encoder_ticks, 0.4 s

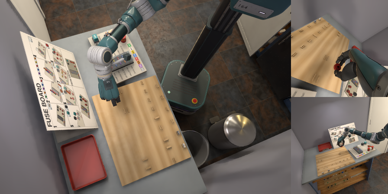R joints 14 43 6 81 67 -75 -48, 528 -399 108, 1 -1 -100, 80 60 0, 20, tips 16 29 124, 24 65 125, 7 64 125, -10 43 56, -22 42 51. Torso joints 872. Base. Camera 796 -244 1045, -32 -2 -95, -31 95 8
2209,2535,2115,2972,2807,1189,1498,20,16,29,124,24,65,125,7,64,125,-10,43,56,-22,42,51,872,0,0,2048

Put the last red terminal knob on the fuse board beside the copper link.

2032,2594,2260,3010,2945,1111,1305,6,16,43,120,23,58,124,6,58,123,-10,42,56,-22,42,51,872,0,0,2048
